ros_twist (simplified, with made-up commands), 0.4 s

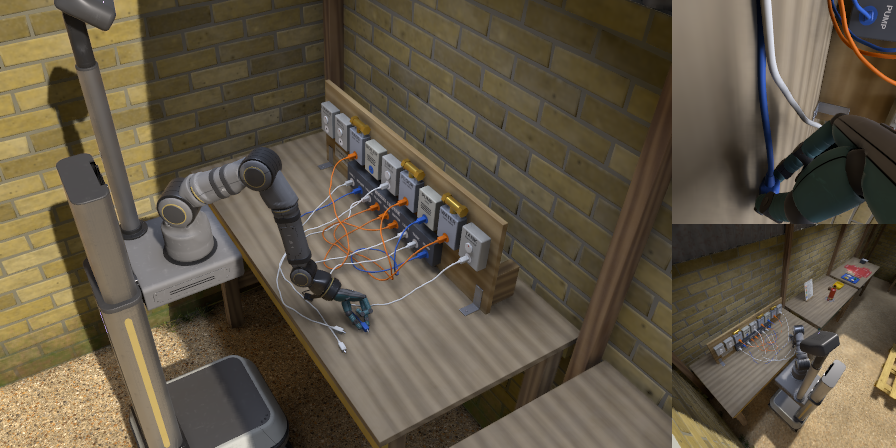R 395 -380 15, 1 -77 -64, 100 1 0, 5, tips 13 25 105, 13 49 107, 5 36 62. Base. Camera -239 -1375 1318, 38 68 -63, 87 -49 -1

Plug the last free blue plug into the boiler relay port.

twist: {linear: {x: -0.001, y: 0.000, z: 0.083}, angular: {x: 0.00, y: 0.00, z: 0.00}}
gripper: {position: 0.000}
thumb: {thumb_x: 0.002, thumb_y: 0.018, thumb_z: -0.009}
index: {index_x: 0.003, index_y: -0.016, index_z: -0.011}
middle: {middle_x: 0.000, middle_y: 0.000, middle_z: -0.008}
cmd_vel: {linear: {x: 0.000, y: 0.000}, angular: {z: 0.000}}
